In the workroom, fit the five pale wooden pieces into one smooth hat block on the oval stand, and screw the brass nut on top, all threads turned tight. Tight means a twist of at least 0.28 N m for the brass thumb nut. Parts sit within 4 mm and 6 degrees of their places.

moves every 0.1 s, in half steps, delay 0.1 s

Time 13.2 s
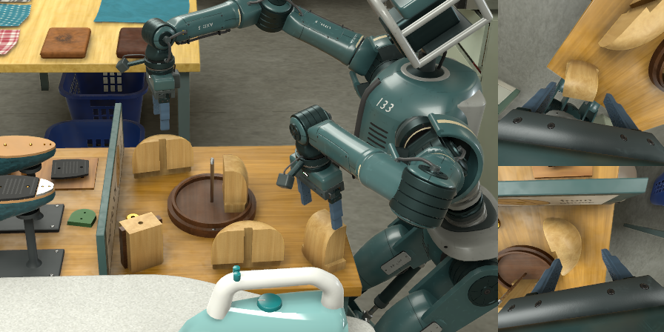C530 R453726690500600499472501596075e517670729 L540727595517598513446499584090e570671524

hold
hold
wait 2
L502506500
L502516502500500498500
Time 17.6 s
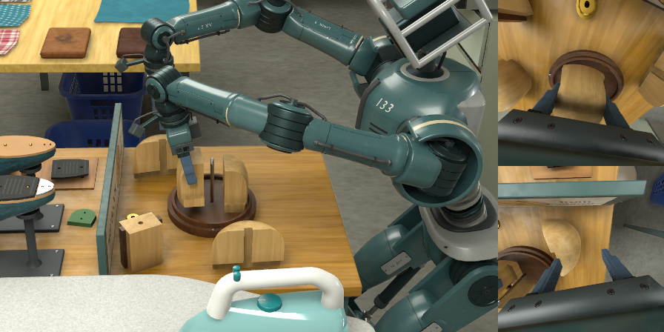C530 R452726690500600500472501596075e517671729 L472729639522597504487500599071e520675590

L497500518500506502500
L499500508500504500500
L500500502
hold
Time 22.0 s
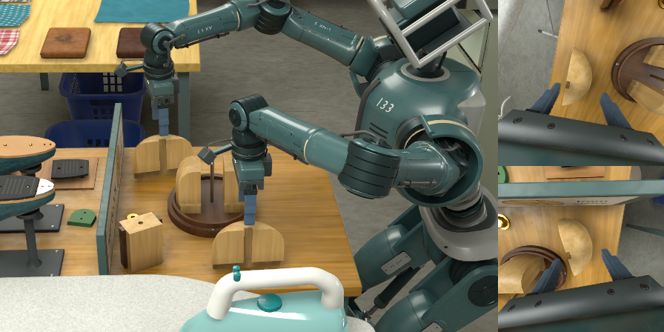C530 R453726683500600499472501596075e516670724 L503726595500600500486500599075e551666537

hold
hold
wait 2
R500508500
R500518500
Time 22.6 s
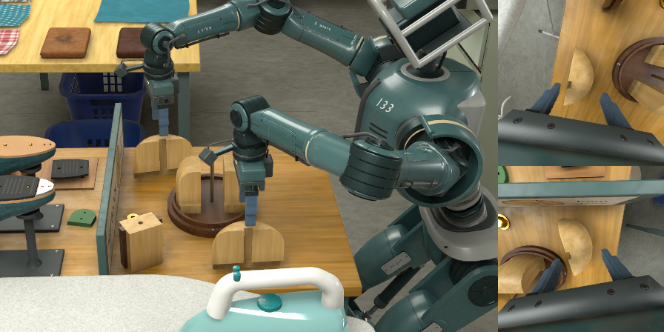C530 R453726683500600499472501596075e516670724 L503726595499600500486500599075e551666537

R498542500
R498562500
R500570500
R500564500
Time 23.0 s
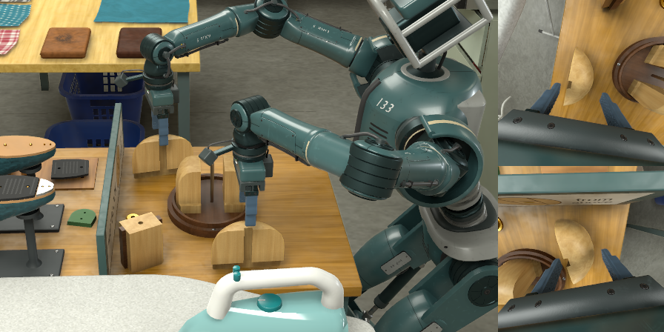C530 R453734683500600500472501596075e515673724 L503726595499600500486500599075e551666537

R500548500
R500530500500500502460
R500516500500500502460
R500506500500500500460
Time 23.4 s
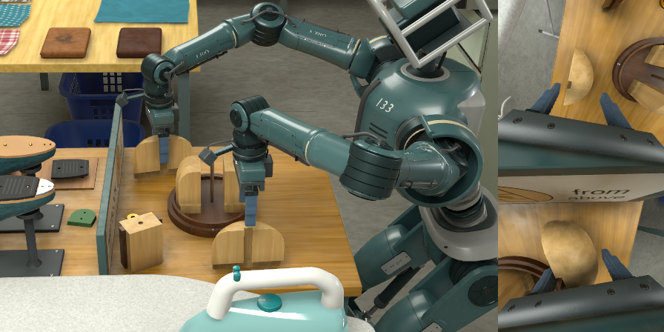C530 R453745683500600500472500596071e514678725 L503726595499600500486500599075e551666537

R500502498500500500460
R500502500500500500490
R500502500500500500490
R500502500500500500490
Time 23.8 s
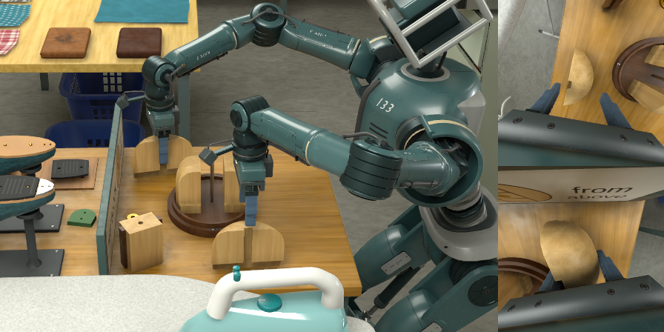C530 R453746683499600500472500596058e514678725 L503726595499600500486500599075e551666537

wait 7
R502494498
R505484497
R514466490500502500500
R529450482500504500500
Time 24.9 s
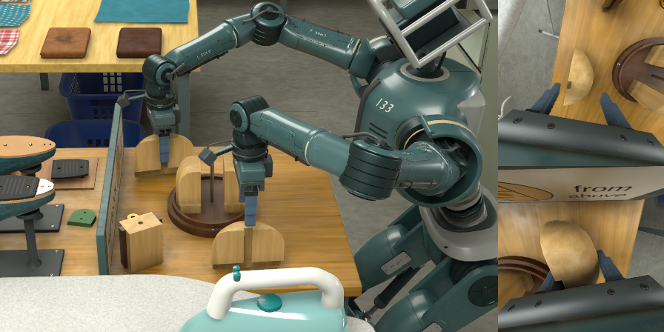C530 R453744682500600500473500596057e514678726 L503726595499600500486500599075e551666537

R549450471500508500500e517454509
R565458459500512500500
R578470449500516500500 L500500500
R585478444500516500500
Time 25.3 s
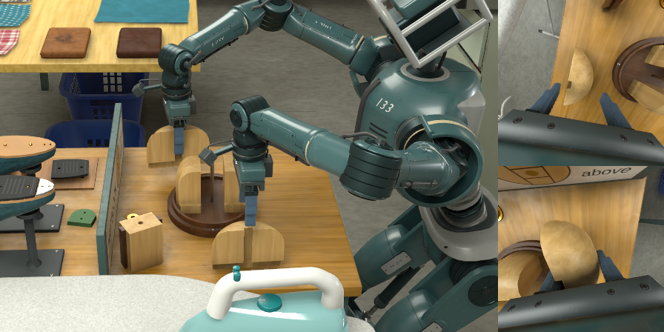C530 R465735675499600500479499598057e518669727 L503726595499600500486500599075e551666537

R579488445498516500500
R566496451498514498500e510474487
R546502462500510498500
R530502474500506500500
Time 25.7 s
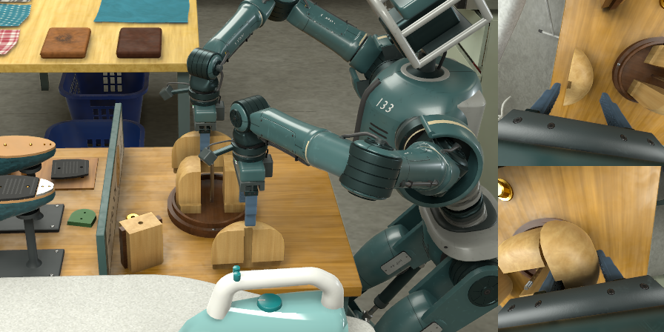C530 R480733665499600500490500600057e520662727 L503726595499600500486500599075e551666537

R515502484
R507500491500502500500
hold
hold
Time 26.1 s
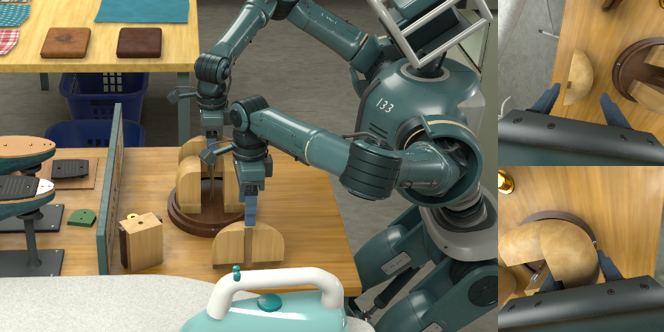C530 R483734662499600500492500600057e521661725 L503726595499600500486500599075e551666537

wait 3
R500502500
R500506498
R501512494
R500518490
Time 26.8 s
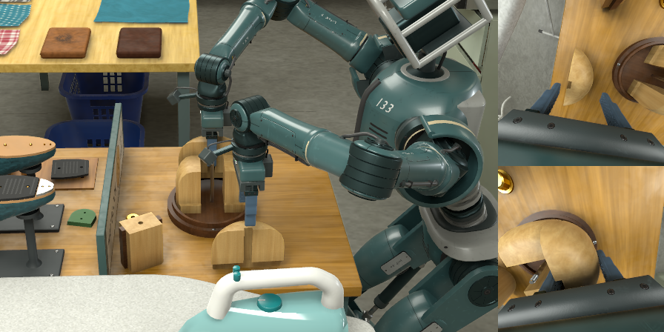C530 R483734661499600501493499600057e521661725 L503726595499600500486500599075e551666537

R499524492
R501526496
R502520498
R500514498
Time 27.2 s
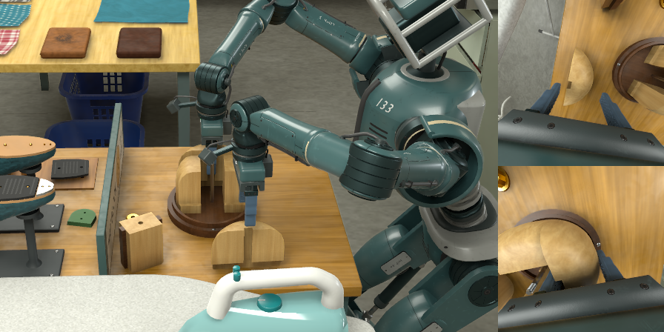C530 R483739660499600501493499600057e519663723 L503726595499600500486500599075e551667537

R500510500
hold
R500500502
hold
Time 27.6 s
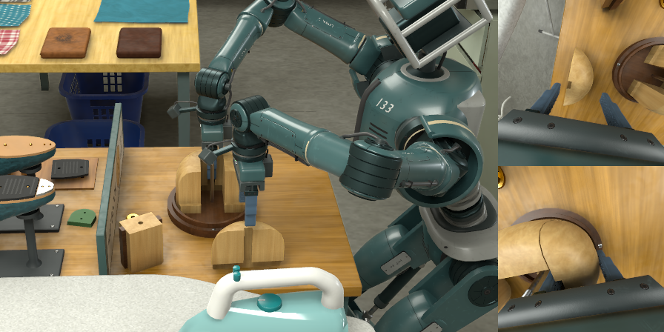C530 R483742660499600501493499600057e518664723 L503726595499600500486500599075e551666537

hold
R500502500500500500511
hold
hold
hold
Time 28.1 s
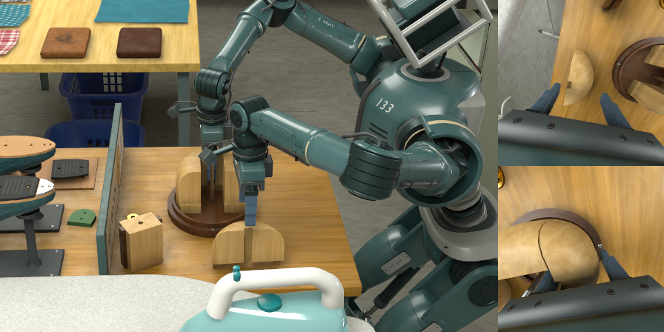C530 R483742660499600501493499600068e518665723 L503726595499600500486500599075e551667537

R500496500 L500504500
R500488500 L500512500
R500468500 L500530500
R500440500 L500552500
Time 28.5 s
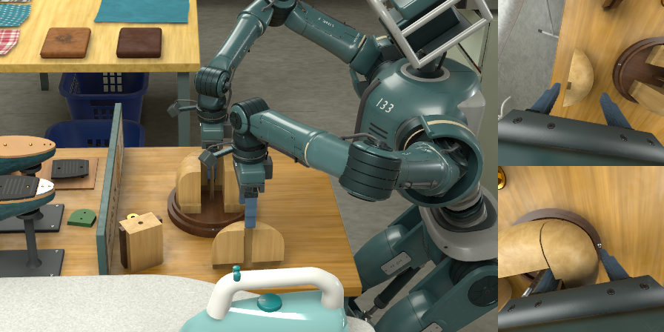C530 R483740660499600501493499600068e519664723 L503728595499600500486500599075e551667537

R500424500e519466505 L500566500
R499422504e520466503 L500568500
R499440520e520476517 L500556500
R499468548e518490539 L500540502
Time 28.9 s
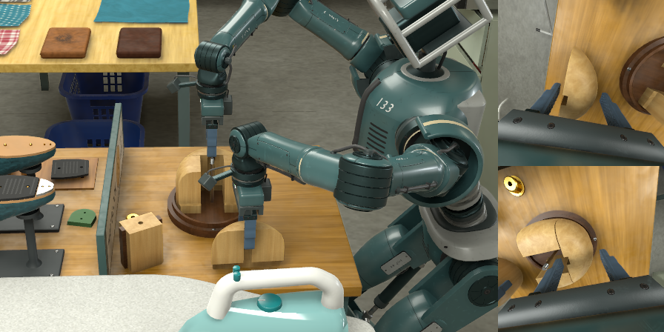C530 R483725661499600500493500600068e522658724 L503742595500600500486500599075e548672536

R497494576e519502562 L500522502500502502460
R493508598e525510577 L500510500500502500460
R494514610e530514583 L500504500500500500460
R495516613e534518582 L500502500500498500460
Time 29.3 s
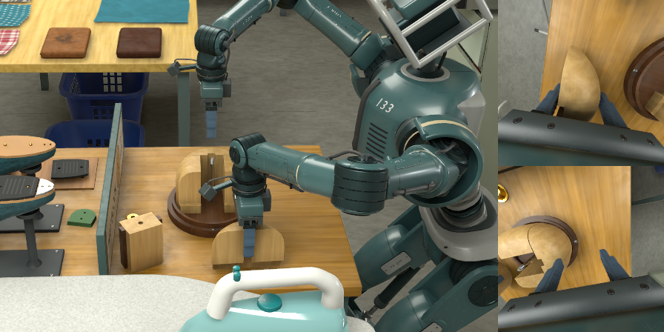C530 R482723678499600500493500600068e526658736 L503746595499600500487500599060e547674536

R495512600e532518570 L500500500500500500460
R496510578e527516551 L500500500500500500490
R497506550e518510531 L500500500500500500490
R498504528 L500500500500500500490
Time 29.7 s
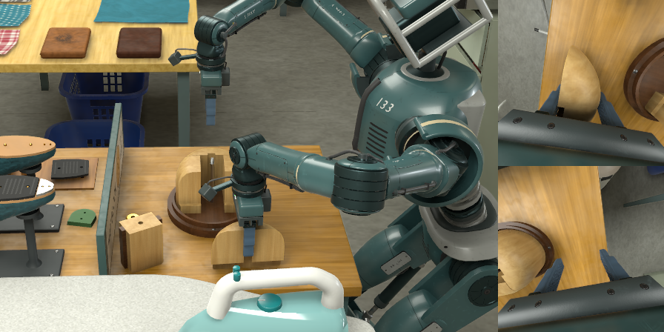C530 R481726697499600500493500600068e533662751 L503746595499600500487500599058e547674536

R498502512500500500500
hold
R500500500
hold
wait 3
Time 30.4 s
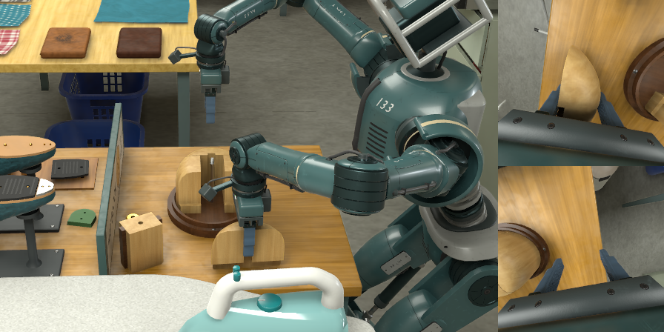C530 R481726700499600500493500600068e534663753 L503746595499600500487500599058e547674536

L498494500500496500500
L498484502500490500500
L495472507500474500500
L492464513500456500500e498474514
L489464519500436500500e493470521
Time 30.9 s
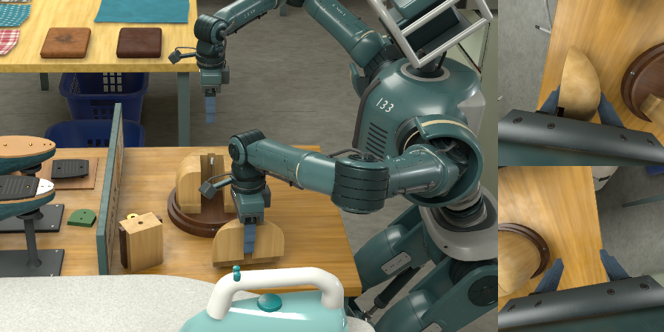C530 R481726700499600500493500600068e534663753 L502743595499600500478500597058e547673537

L487468522500420500500e488472525
L484476524500412500500e486474528
L484482524500412502500e486476528
L484484526500410502500e488476528
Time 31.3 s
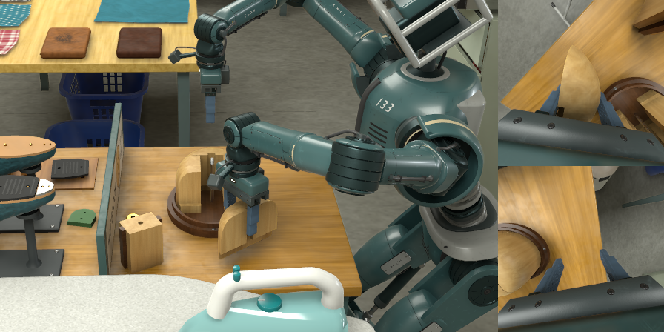C530 R481726700499600500493500600068e534662753 L500737600500600500430500572058e545666542

L484484524500410500500e487476530
L484486524502410500500e489476531
L484488526502412500500e489476531
L484492526500410500500e487478534
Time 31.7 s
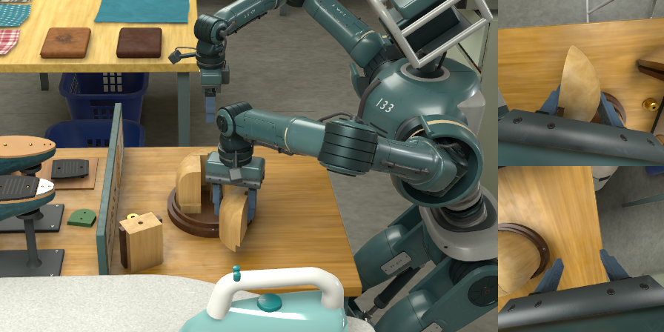C530 R481726700499600500493500600068e534663753 L496734605499600500401499514058e542661548

L482496526500410500500e486480536
L482498526500410502500e488480539
L482498528500410502500e488480539
L481498530500410500500e483494532
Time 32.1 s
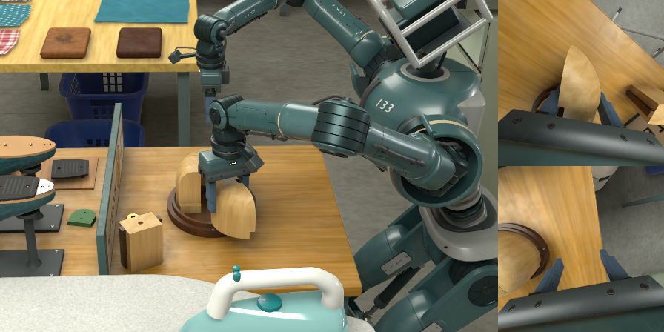C530 R481726700499600500493500600068e534663753 L492733611499600500414499450058e540657556

L481498534502410500500e481500532
L480500539502410500500
L481500546500412500500
L483500544500428500500
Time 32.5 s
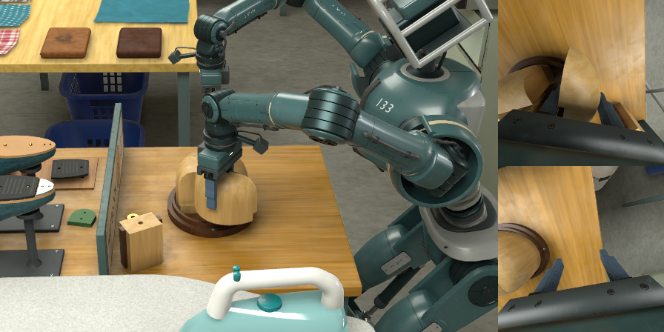C530 R481726700499600500493500600068e534663753 L488733618499600500463500407058e536656564

L486500536500446502500
L491500521500466502500e487508516
L496500512500482500500e490514500
hold
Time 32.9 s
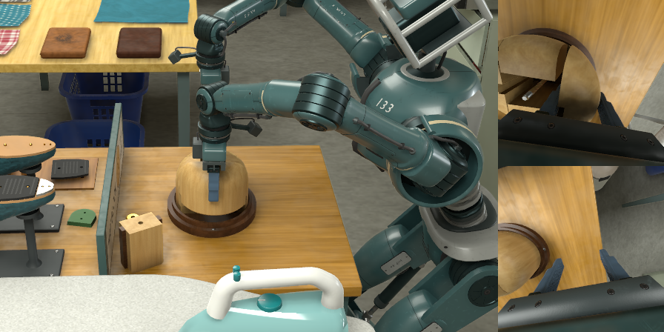C530 R481726700499600500493500600068e534663753 L485734626499600499504500400058e533655572

hold
hold
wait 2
L500500502
L499504504
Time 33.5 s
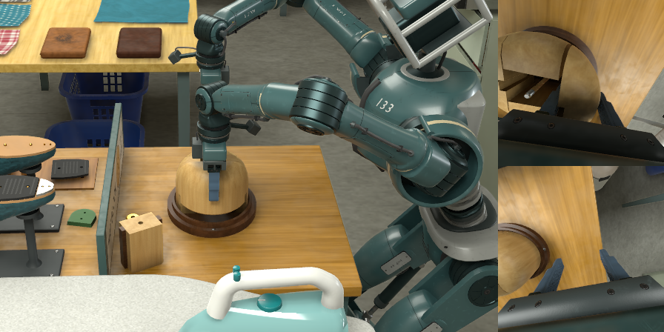C530 R481726700499600500493500600068e534663753 L485734626499600500507500400058e532656571

L501512506
L501518508
L501524506
L499528504502498500500
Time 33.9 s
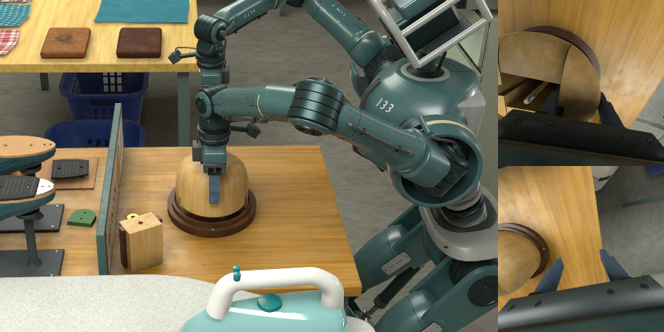C530 R481726700499600500493500600068e534663753 L485737627499600500507500400058e531657572

L500522502
L500514500500500500500
L502508500
hold
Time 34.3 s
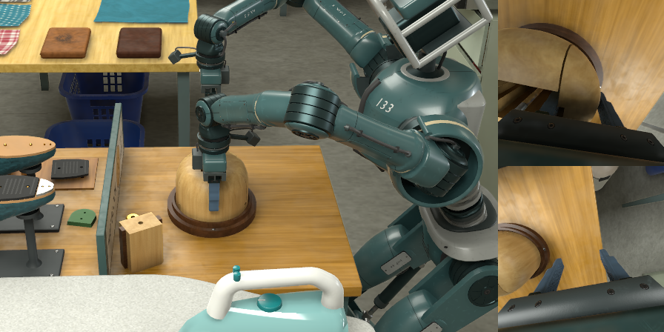C530 R481726700499600500493500600068e534663753 L485742628499600500507500400058e530659573

hold
L500502500500500500511
hold
hold
hold
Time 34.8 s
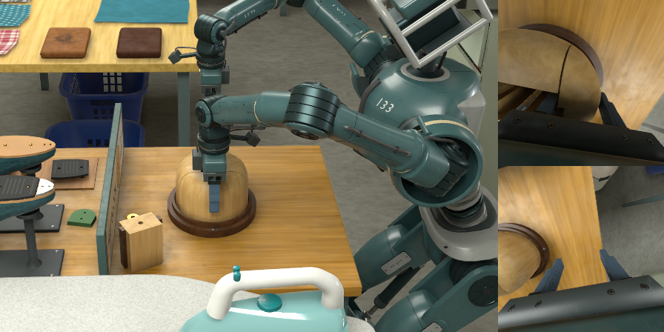C530 R481726700499600500493500600068e534663753 L485742628499600500507500400067e529659573

L500496500
L500490500
L500474500
L500452500
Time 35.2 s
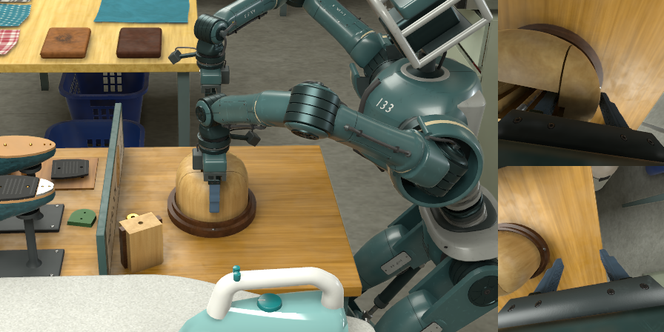C530 R481726700499600500493500600068e534663753 L485741628499600500507500400068e530659573

L498430500
L498418498
L493428493500496500500
L483456481500492500500
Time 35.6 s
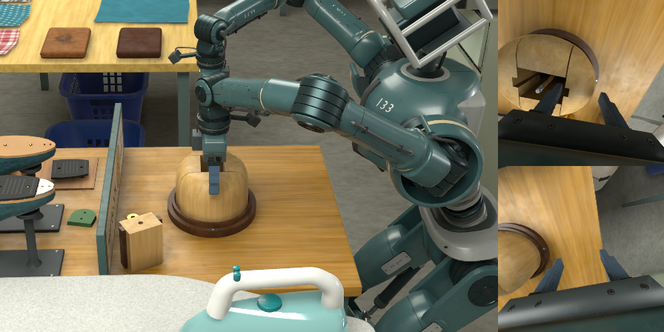C530 R481726700499600500493500600068e534663753 L485728628499600500507500400068e533654572

L463484462500486500500
L442500441500478500500
L430508429500472500500
L424510424500472500500e479538489
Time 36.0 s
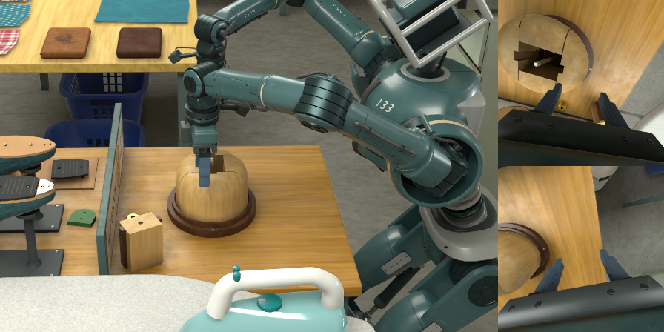C530 R481726700499600500493500600068e534663753 L478722620499600500518501402068e533655570

L424510424500472500500e477542492
L426510426500472500500
L433510431500472500500
L442508441500476502500
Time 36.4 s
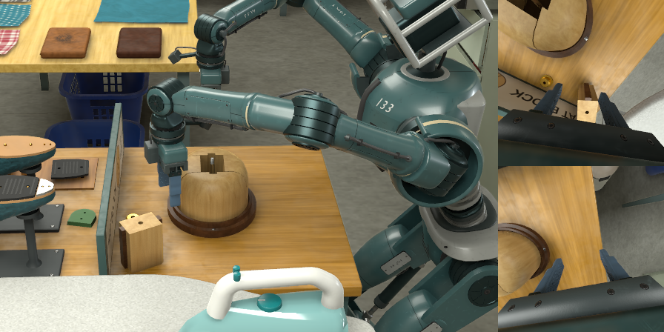C530 R481726700499600500493500600068e534663753 L464724606499600501536501407068e529663569

L454504457500484502500
L468504469498490502500e484530512
L482504483498492500500e489524506
L491502491
